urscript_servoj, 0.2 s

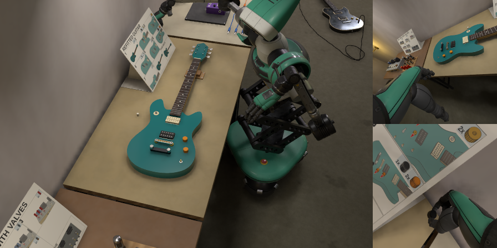R joints 109 88 -91 76 90 -56 -3, 545 -612 68, -1 -1 -100, 99 -16 -1, 10, tips 15 30 124, 16 63 125, 7 45 63, -10 43 56, -22 42 51. L joints 0 70 73 128 92 -113 20, 337 415 258, 0 0 -100, -100 0 0, 96, tips 15 12 123, 21 -106 124, 4 -106 125, -13 -107 122, -28 -104 102. Torso joints 142. Base. Camera 926 1385 1400, -18 -65 -74, -96 29 -3
servoj([1.8982, 1.5286, -1.5868, 1.3242, 1.5791, -0.9766, -0.0559]) # right
rq_move(230) # right
set_thumb([0.015, 0.030, 0.124]) # right
set_index([0.016, 0.063, 0.125]) # right
set_middle([0.007, 0.045, 0.063]) # right
set_ring([-0.010, 0.043, 0.056]) # right
set_little([-0.022, 0.042, 0.051]) # right
servoj([0.0053, 1.2220, 1.2746, 2.2253, 1.6047, -1.9676, 0.3463]) # left
rq_move(0) # left
set_thumb([0.015, 0.012, 0.123]) # left
set_index([0.021, -0.106, 0.124]) # left
set_middle([0.004, -0.106, 0.125]) # left
set_ring([-0.013, -0.107, 0.122]) # left
set_little([-0.028, -0.104, 0.102]) # left
set_torso([0.142])
set_base([0.000, 0.000, 0.0000])

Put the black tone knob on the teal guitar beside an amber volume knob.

servoj([1.9559, 1.5476, -1.5039, 1.3591, 1.5412, -1.1160, -0.0399]) # right
rq_move(255) # right
set_thumb([0.015, 0.038, 0.122]) # right
set_index([0.017, 0.056, 0.123]) # right
set_little([-0.021, 0.042, 0.050]) # right
servoj([0.0056, 1.2210, 1.2755, 2.2256, 1.6048, -1.9684, 0.3457]) # left
set_base([0.000, 0.000, -0.0002])
